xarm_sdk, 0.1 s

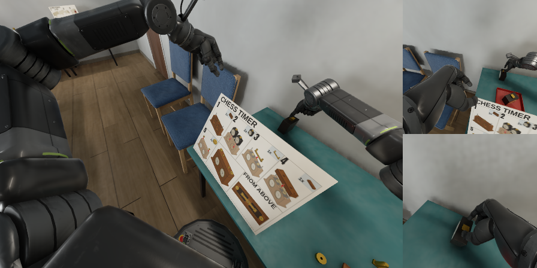R 737 -185 898, 15 21 -97, 80 -59 0, 17, tips 15 24 125, 15 69 126, 6 43 74, -10 40 66, -21 39 59. L 540 161 1143, 0 -55 -84, -100 0 0, 16, tips 15 -25 124, 15 -69 126, 7 -43 74, -10 -40 66, -22 -39 59. Base. Camera 100 32 1347, 59 27 -76, 39 -92 -3
right.set_servo_cartesian([737.1, -185.5, 898.4, -179.8, -14.7, 53.5])
right.set_gripper_position(151)
right.move_thumb(15.2, 24.3, 124.7)
right.move_index(15.4, 69.4, 125.6)
right.move_middle(6.3, 43.2, 74.1)
right.move_ring(-9.7, 40.1, 66.1)
right.move_little(-21.2, 39.2, 59.3)
left.set_servo_cartesian([540.1, 161.2, 1143.0, -179.7, -33.1, -90.1])
left.set_gripper_position(141)
left.move_thumb(15.3, -25.0, 124.4)
left.move_index(15.5, -68.7, 125.7)
left.move_middle(6.5, -43.3, 74.0)
left.move_ring(-9.9, -40.2, 66.0)
left.move_little(-21.5, -38.9, 59.5)
base.move(0.0, 0.0, 0.0)

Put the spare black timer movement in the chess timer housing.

right.set_servo_cartesian([738.4, -185.9, 878.4, -180.0, -15.1, 53.5])
right.set_gripper_position(147)
right.move_thumb(15.1, 24.4, 124.7)
right.move_index(15.9, 69.3, 125.5)
right.move_middle(6.1, 43.7, 73.9)
right.move_ring(-9.7, 40.1, 66.2)
right.move_little(-20.8, 39.2, 58.6)
left.set_servo_cartesian([540.2, 161.3, 1143.0, -179.7, -33.1, -90.1])
left.move_thumb(15.5, -25.0, 124.4)
left.move_index(15.9, -68.5, 125.7)
left.move_middle(6.5, -43.4, 74.2)
left.move_ring(-9.9, -40.2, 65.5)
left.move_little(-20.8, -39.3, 59.6)
base.move(-0.2, -0.1, 0.0)
